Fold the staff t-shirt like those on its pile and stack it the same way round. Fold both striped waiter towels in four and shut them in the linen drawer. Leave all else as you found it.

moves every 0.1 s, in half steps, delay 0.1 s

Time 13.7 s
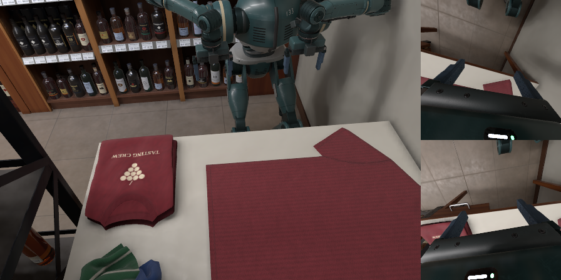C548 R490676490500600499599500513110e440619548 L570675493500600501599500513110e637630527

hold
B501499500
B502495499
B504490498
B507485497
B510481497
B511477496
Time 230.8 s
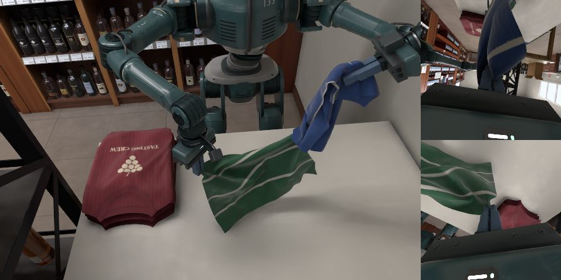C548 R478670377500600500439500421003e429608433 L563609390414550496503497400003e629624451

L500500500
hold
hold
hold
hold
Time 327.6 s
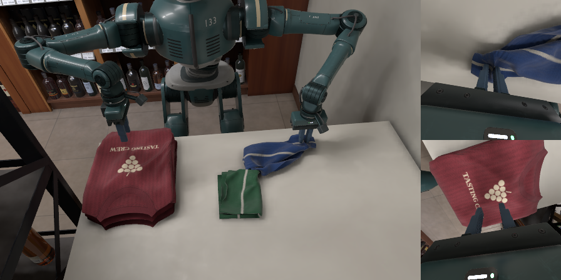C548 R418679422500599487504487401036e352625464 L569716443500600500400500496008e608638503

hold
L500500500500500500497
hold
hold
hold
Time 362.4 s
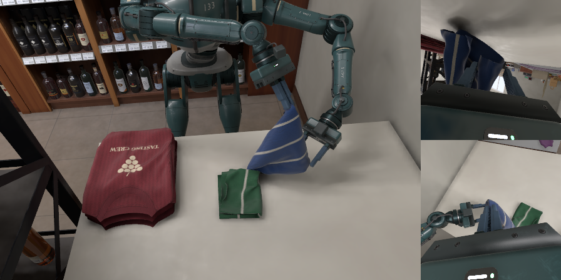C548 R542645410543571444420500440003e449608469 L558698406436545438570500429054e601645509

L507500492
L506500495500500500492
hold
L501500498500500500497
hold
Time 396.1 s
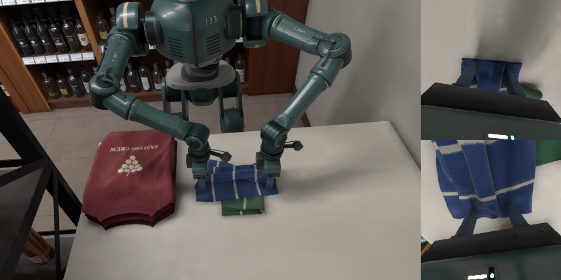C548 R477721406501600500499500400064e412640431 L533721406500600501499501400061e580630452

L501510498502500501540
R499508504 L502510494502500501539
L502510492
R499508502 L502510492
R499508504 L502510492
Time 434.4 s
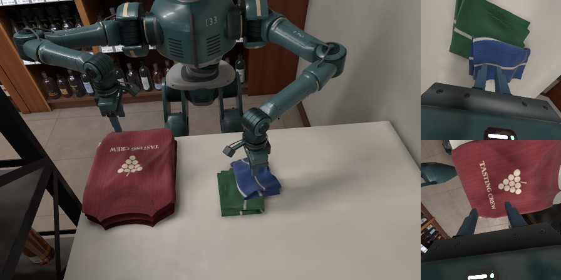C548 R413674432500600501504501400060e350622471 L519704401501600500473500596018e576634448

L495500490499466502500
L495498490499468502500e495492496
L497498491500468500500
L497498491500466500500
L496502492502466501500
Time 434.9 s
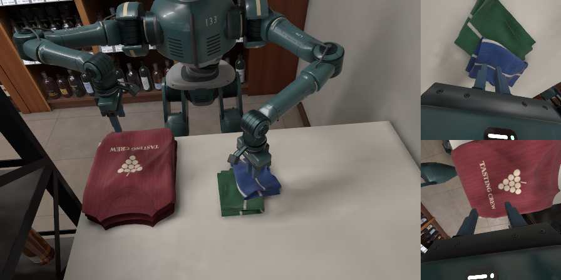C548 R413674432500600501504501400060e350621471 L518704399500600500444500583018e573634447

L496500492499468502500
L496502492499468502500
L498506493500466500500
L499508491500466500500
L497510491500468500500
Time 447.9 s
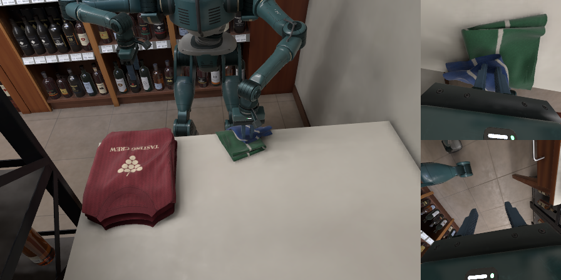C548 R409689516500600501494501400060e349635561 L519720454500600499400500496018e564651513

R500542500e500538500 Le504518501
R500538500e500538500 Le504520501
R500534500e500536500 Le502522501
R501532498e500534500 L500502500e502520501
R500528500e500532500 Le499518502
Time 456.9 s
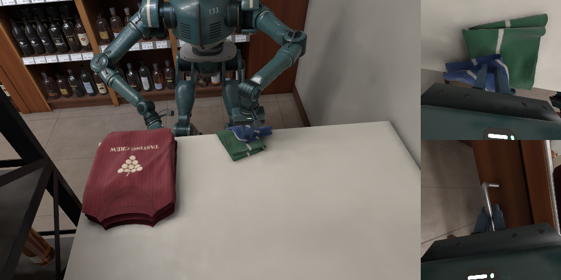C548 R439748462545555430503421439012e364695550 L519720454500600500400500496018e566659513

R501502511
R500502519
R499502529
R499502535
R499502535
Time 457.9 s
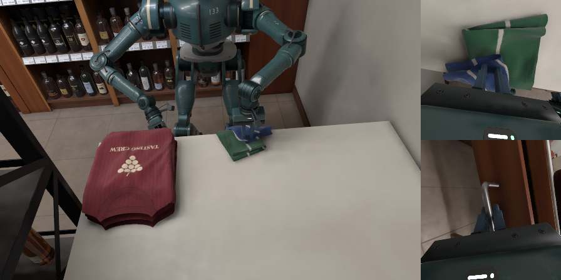C548 R439748471545555430503420439012e361697557 L519720454500600500400500496018e566659513

R500504527
hold
hold
hold
R501504517
R500504527
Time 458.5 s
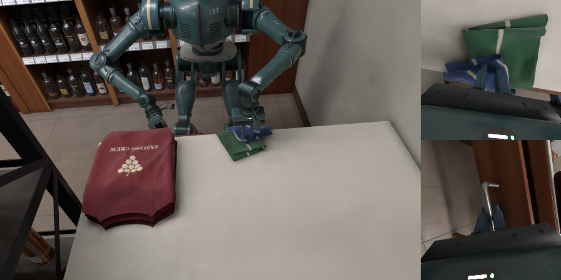C548 R439748473545556430503421439012e360697559 L519720454500600500400500496018e566659513

R500504540
R499504550
R499504556
R498504558
R500504561
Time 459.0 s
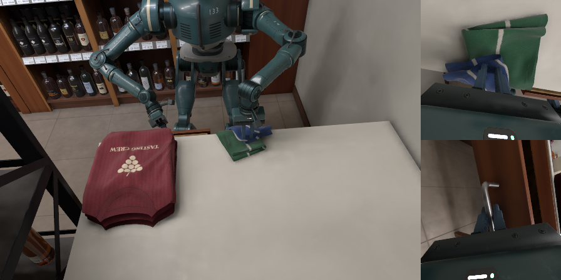C548 R439747483544556430504421439012e358700568 L519720454500600500400500496018e566659513

R500504561
R500504559
R498504558
R500504559
R500504559
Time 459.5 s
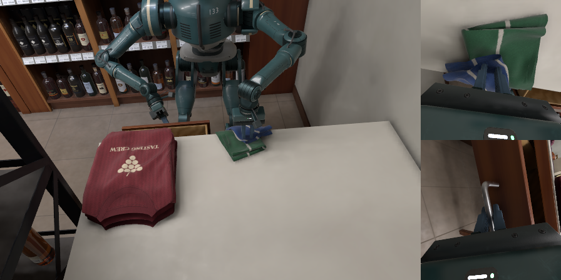C548 R438747495544556430504421439012e359708584 L519720454500600500400500496018e566659513

R498504558
R499504556
R499504556
R500504559
R500504554
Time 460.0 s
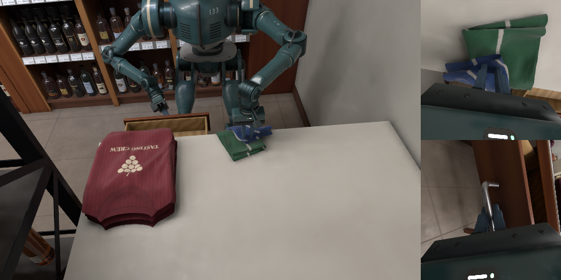C548 R437747507544556430504421439012e362711601 L519720454500600500400500496018e566659513

R501504544503500497500
R500504532
hold
hold
hold
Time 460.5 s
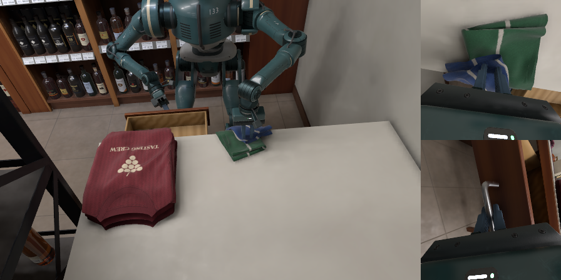C548 R437747513545556430504421439012e363711607 L519720454500600500400500496018e566659513

R502504513
R501504517
R502504521
R501504523
R501504523
R501504523503500499500
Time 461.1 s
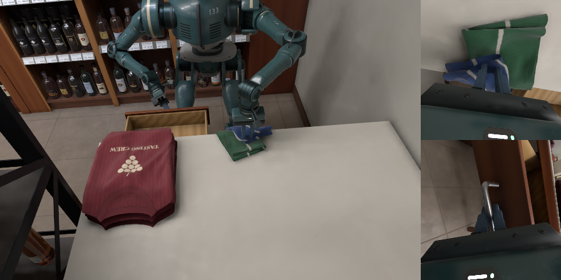C548 R437747515545556430504421439012e364711610 L519720454500600500400500496018e566659513

R501504523
R501504523
R501504523
R501504523
R502504521
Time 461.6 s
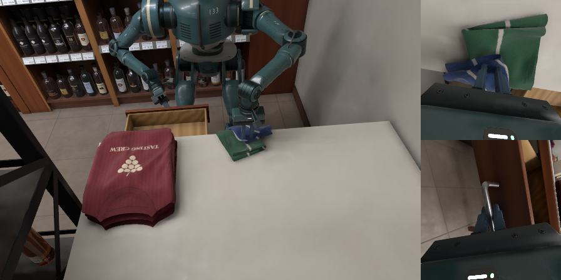C548 R437747519545556430504421439012e365710615 L519720454500600500400500496018e566659513

R502504521
R501504523
R501504523
R502504521
R502504521
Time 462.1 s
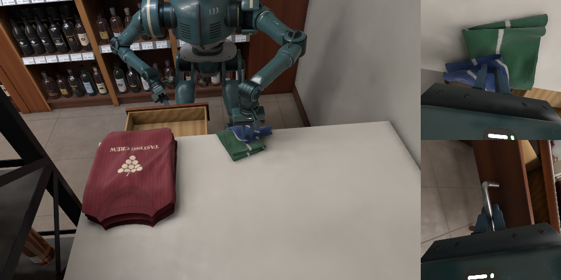C548 R437747521545556430504421439012e366710619 L519720454500600500400500496018e566659513

R501504523
R501504523
R502504521
R502504521
R501504523
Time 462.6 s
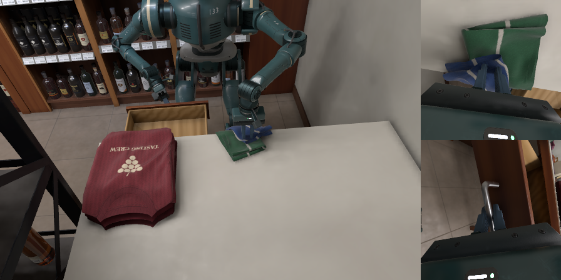C548 R437747525545556430504421439012e368709623 L519720454500600500400500496018e566659513

R501504523
R502504521
R502504521
R501504523
R501504523
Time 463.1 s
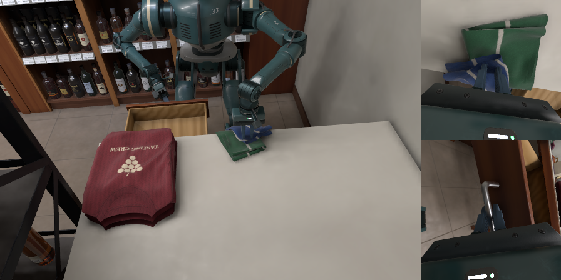C548 R437747528545556430504421439012e369707627 L519720454500600500400500496018e566659513

R502504521
R500504521
R502504521
R502504521
R501504523
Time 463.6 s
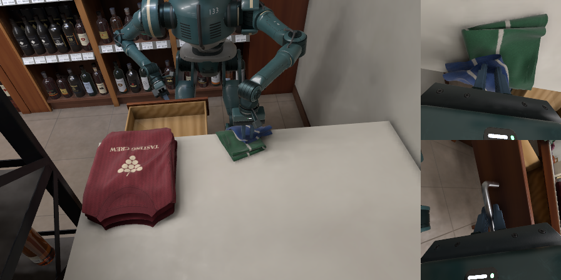C548 R436747531545556430504421439012e370705630 L519720454500600500400500496018e566659513

R501504523
R500504521
R500504521
R500504521
R502504521
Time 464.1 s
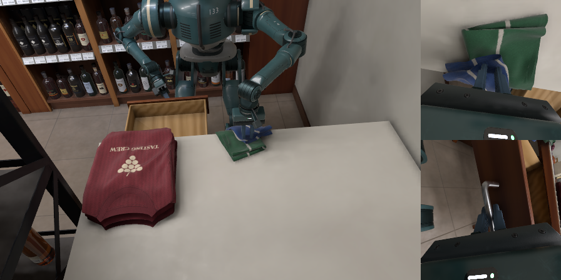C548 R436747534545556430504421439012e371703634 L519720454500600500400500496018e566659513

R502504521
R501504523
R501504523
R500504521504500499500
R500504519
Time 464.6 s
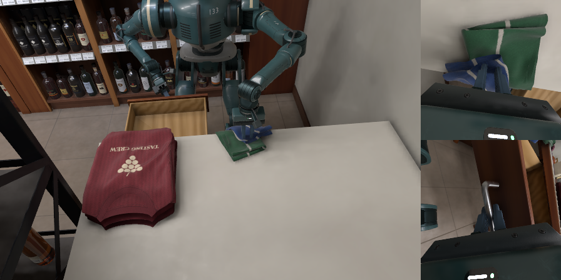C548 R436747537545556431504421439012e372701637 L519720454500600500400500496018e566659513

hold
hold
hold
R501504511e508494513 L500502500
Re511490512
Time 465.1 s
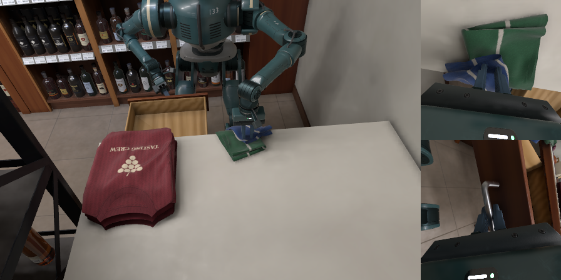C548 R436747538545557431504421438012e373701638 L519720454500600500400500496018e566659513

R501506511e508484507 Le498492499
Re505478504 Le498488499
Re506472502 Le498484499
Re506470502 Le498482499
Re506472500 Le496482499
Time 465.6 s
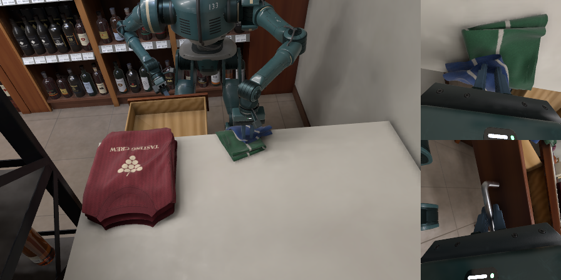C548 R436747538545557431504421438012e374696638 L519720454500600500400500496018e565655513

R501504509e506476502 Le496484499
Re504480501 Le498488499
L500500500
hold
hold
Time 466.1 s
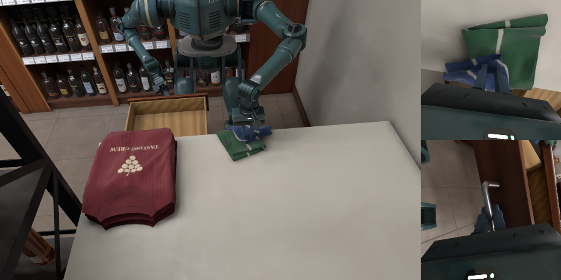C548 R436747538545557431504421438012e375692637 L519720454500600500400500497018e565652513

hold
hold
hold
hold
hold
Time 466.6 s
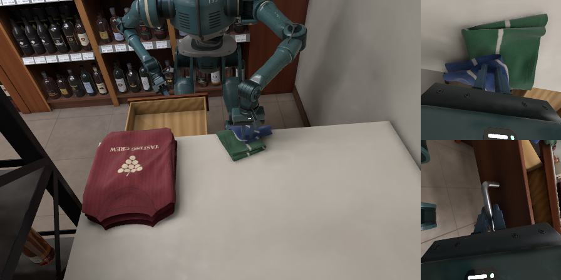C548 R436747538545557431504421438012e375693637 L519720454500600500400500497018e565652513

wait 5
R502504507 L503500499
R504504501 L506500495 B498500498
R506504494503498499500 L511500491500498500500 B495500495
R509504486 L517500486500496500500 B491499492
R513502479501496498500 L522500484500496500500 B489499490
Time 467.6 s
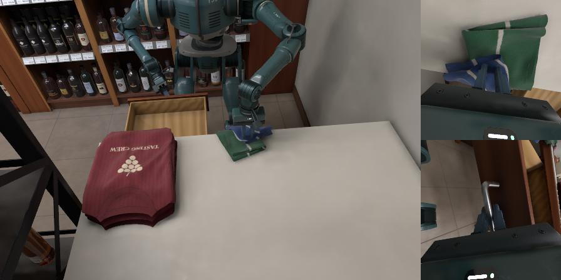C548 R436747538545557431504422438012e375695637 L519720454500600500400500497018e563652514

R514502475501496498500 L524500483500494500500 B487499488
R515502473501496498500 L527502481500494500500 B487499487
R515502473503496499500 L528502479500496500500 B486499487
R513502473503496499500 L526502479500496500500 B486500487
R512502475501496498500 L524500483500494500500 B487500488
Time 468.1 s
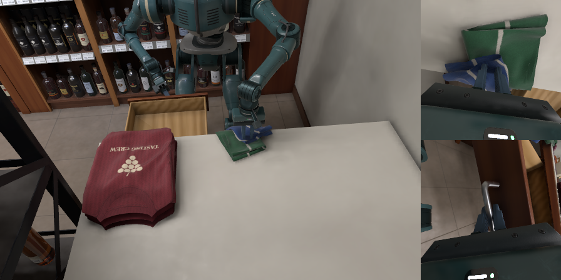C548 R436747538545557431504422438012e374701639 L519720454500600500400500497018e559653517

R512502481501496498500 L521500486 B489499489
R511502487 L517502486498498499500 B491499492
R508502496 L511502491498498499500 B494500494
R503502503501500498500 L506500495500498500500
hold
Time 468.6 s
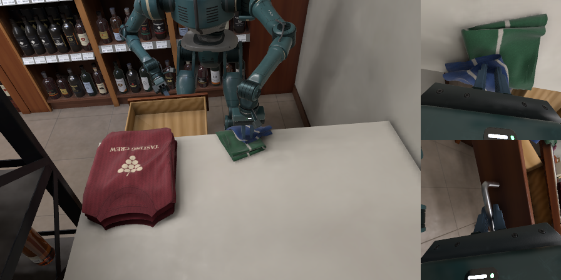C548 R436747538545557431504422438012e375704640 L519720454500600500400500497018e556653519

hold
hold
R500500500500500500500 L500500500
hold
hold
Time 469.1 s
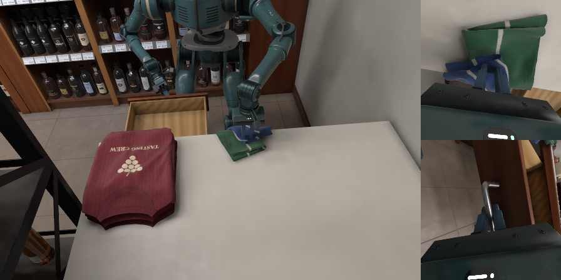C548 R436747538545557431504422438012e375704640 L519720454500600500400500497018e556653519

hold
L500500500
hold
hold
hold
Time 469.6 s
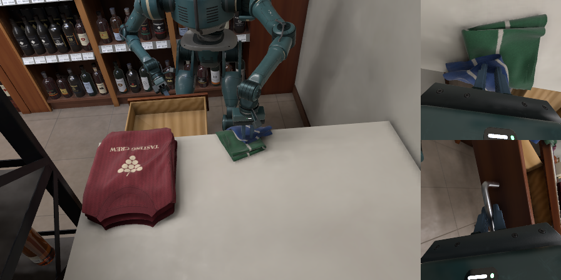C548 R436747538545557431504422438012e375704640 L519720454500600500400500497018e556653519

hold
hold
hold
hold
hold
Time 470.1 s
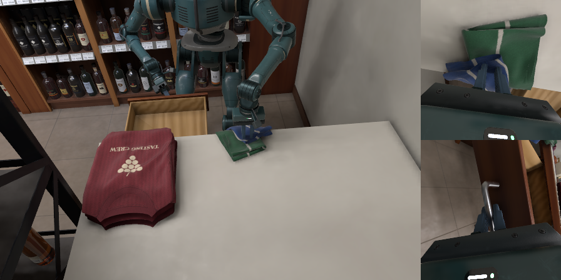C548 R436747538545557431504422438012e375704640 L519720454500600500400500497018e556653519

hold
hold
R500500500500500500518
hold
hold
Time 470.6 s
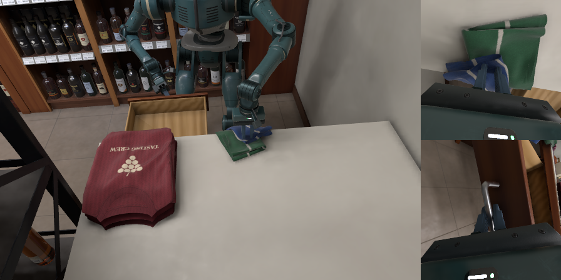C548 R436748539545558432504422437023e375704640 L519720454500600500400500497018e556653519

hold
hold
hold
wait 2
R499478502492500498500e505496516
R500462515489500494500e509486537
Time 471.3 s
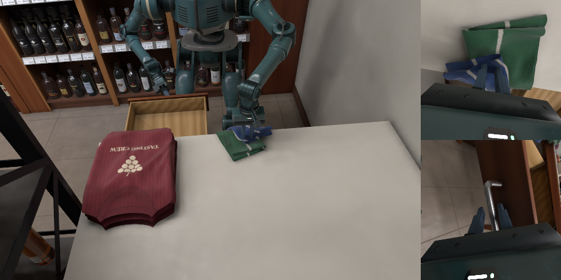C548 R436748539545558432504422437028e375704642 L519720454500600500400500497018e556653519

R500452532485498493500e503470549
R500448540485494493500e493458550
R500436521487492494500e485464529
R503426499489492494500
R504422489491492495500
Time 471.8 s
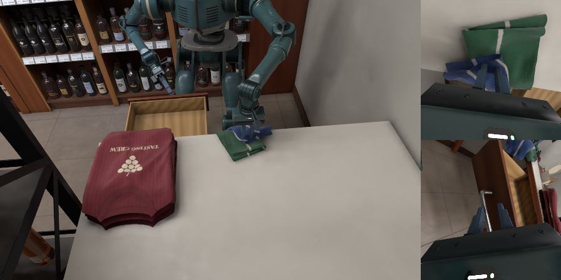C548 R436733545551546428502415447030e373695650 L519719454500600500400500497018e556653519

R505424485491490495500
R514440469489486501500
R526456452487480507500
R533466441486476510500
R535472438485476514500
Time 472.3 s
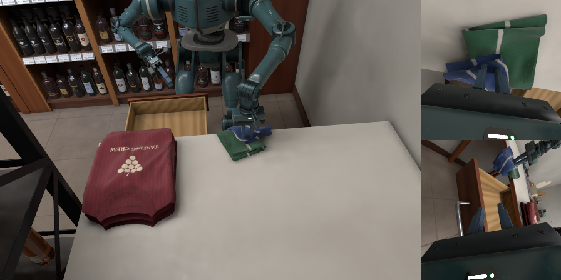C548 R440716536561540431509410457030e364698633 L519720454500600500400500497018e556653519

R535474438485476514500
R536474438486474512500
R538478439486476512500
R541482437488480511500
R545490439494486506500
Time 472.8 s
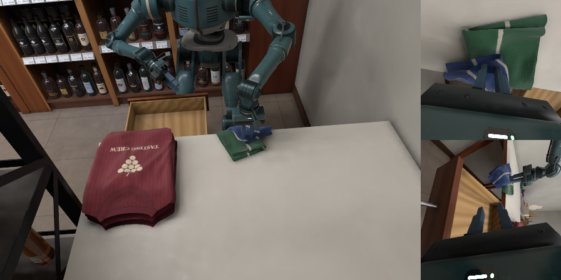C548 R450710519570539440529408473030e365704606 L519720454500600500400500497018e556653519

R548496440497492501500
R552502443500494500500
R552502443500494500500
R552502443500494500500
R552502443500494500500
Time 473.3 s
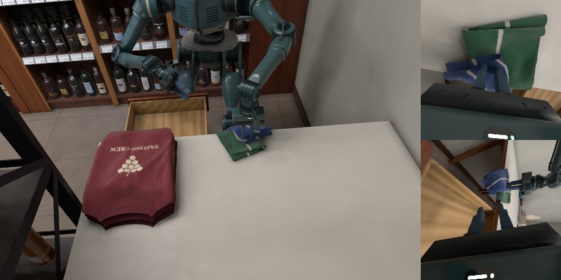C548 R464710503574540445532408477030e378709585 L519720454500600500400500497018e556653519

R552504443501496503500
R552504443501496503500
R552502443500494500500
R549502444500494500500
R540502454
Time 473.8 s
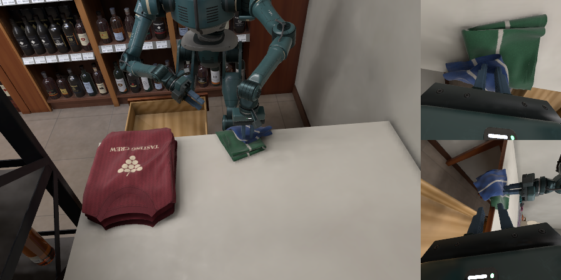C548 R479711486577541450534409478030e391708569 L519720454500600500400500497018e556653519

R527502469500498500500
R514500483
R504500495
hold
hold
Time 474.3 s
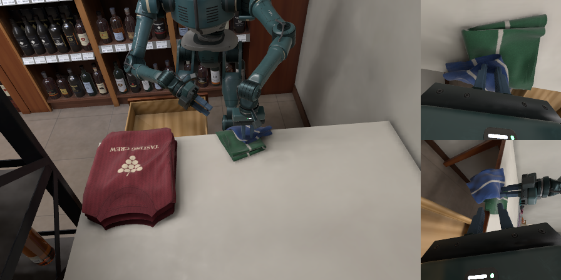C548 R483711481577541451535409478030e395707565 L519720454500600500400500497018e556653519

hold
hold
hold
hold
R499500497
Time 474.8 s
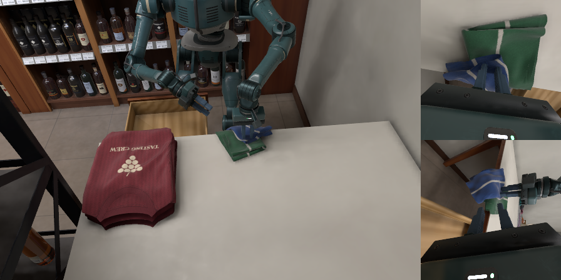C548 R483711481577541451534409478030e395707565 L519720454500600500400500497018e556653519

hold
R500500500
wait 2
L500502500
R500502500e505494506 Le498496499
Re506488508 Le496490499
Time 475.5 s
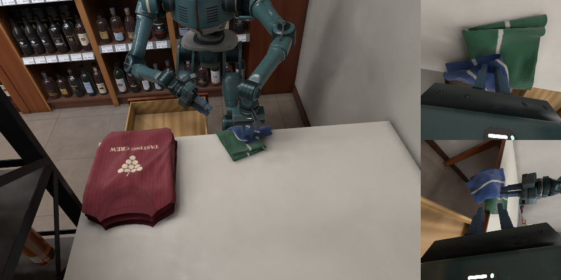C548 R483712481577541451535409478030e395706565 L519720454500600500400500497018e556653519

Re504482508 Le494488500
Re502480507 Le494488500
R501502498e504476508 Le492484499
Re503472509 L500504500e492482499
Re503468509 Le490482499
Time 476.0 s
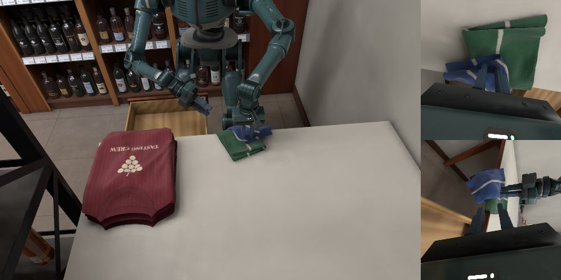C548 R483712481577541451535409478030e397700567 L519720454500600500400500497018e554648519

Re505468510 Le489482501
Re506468508 Le487480500
R500500500e506468508 L501502498e485482500
Re506466506 Le485482500
R501500498e508466507 Le485482501
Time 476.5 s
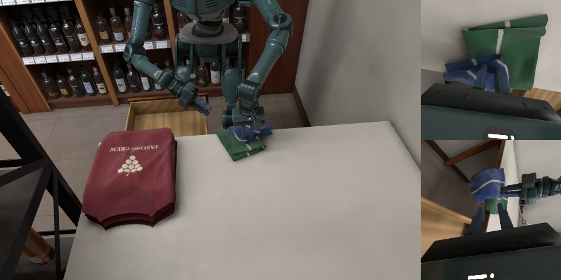C548 R483712481577541451535409478030e398691569 L519720454500600500400500497018e551643519

R501500498e509466505 Le483482501
Re509466505 Le483482501
Re509472505 Le483486501
R500500500e507478504 Le485488501
Re506482502 L500500500e489490501
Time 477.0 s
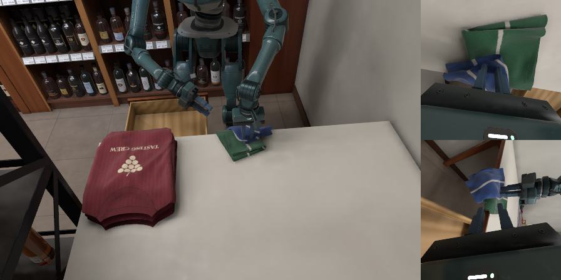C548 R483712481577541451535409478030e400683571 L519720454500600500400500497018e547639519

Le492494499
R500498500
hold
L501500498
R501500498
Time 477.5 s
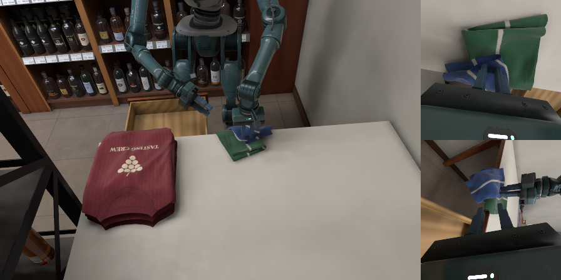C548 R483711481577541451535409478030e401681571 L519720454500600500400500497018e546638519

hold
hold
hold
hold
hold
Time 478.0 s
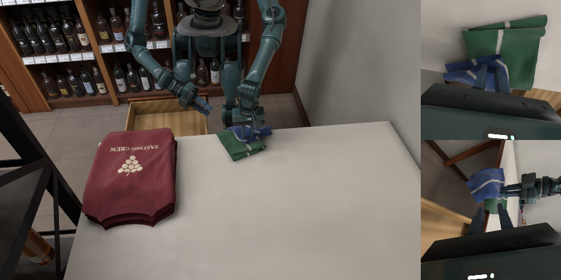C548 R483711481577541451535409478030e401681571 L519720454500600500400500497018e546638519

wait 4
Re487486489
Re470472476
R498500499e464464470
Re467462466
R500500500e469460465
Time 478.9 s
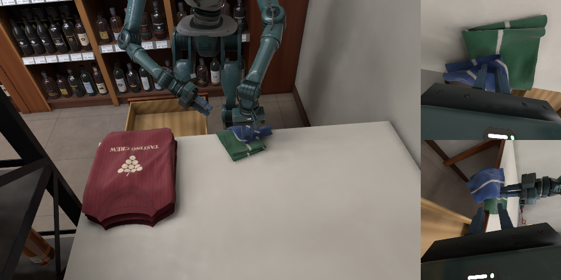C548 R483711481577541451535409478030e394674565 L519720454500600500400500497018e545638519

R499502502e475460467
Re481460469
Re484460470
Re490464472
Re493468477
